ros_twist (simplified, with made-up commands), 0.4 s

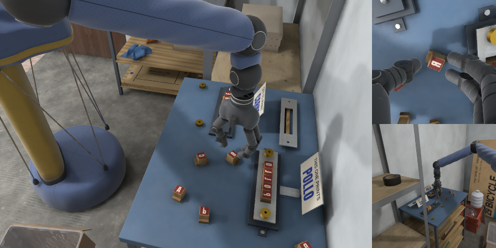R 449 -868 62, -1 1 -100, 52 -86 -1, 40, tips 0 -32 177, 15 30 178, -15 31 178. Base. Camera 34 -1345 761, 33 63 -70, 88 -47 -1

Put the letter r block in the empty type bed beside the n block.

twist: {linear: {x: 0.000, y: -0.005, z: -0.053}, angular: {x: 0.00, y: 0.01, z: 0.02}}
gripper: {position: 0.031}
thumb: {thumb_x: 0.000, thumb_y: 0.012, thumb_z: -0.002}
index: {index_x: 0.000, index_y: -0.006, index_z: -0.001}
middle: {middle_x: 0.000, middle_y: -0.006, middle_z: -0.001}
cmd_vel: {linear: {x: 0.000, y: 0.000}, angular: {z: 0.000}}
